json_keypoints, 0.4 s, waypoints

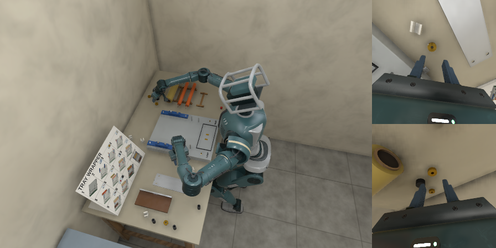R 688 -238 63, 41 -15 -90, 38 93 1, 42. L 354 244 68, 1 5 -100, 76 65 4, 43. Base. Camera 66 904 1334, 20 -59 -78, -96 -27 -5
{"right": {"points": [639.5, -219.7, 171.6, 676.5, -266.7, 63.0, 700.0, -209.0, 63.9]}, "left": {"points": [352.9, 238.6, 188.0, 377.5, 264.9, 69.3, 330.0, 223.9, 66.9]}, "base": [0.0, 0.0, 0.000]}

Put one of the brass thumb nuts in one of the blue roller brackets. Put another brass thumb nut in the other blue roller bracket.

{"right": {"points": [639.2, -219.6, 171.4, 676.5, -266.7, 63.0, 700.0, -208.9, 63.9]}, "left": {"points": [334.8, 256.8, 180.9, 356.9, 279.6, 61.0, 313.1, 234.7, 60.8]}}
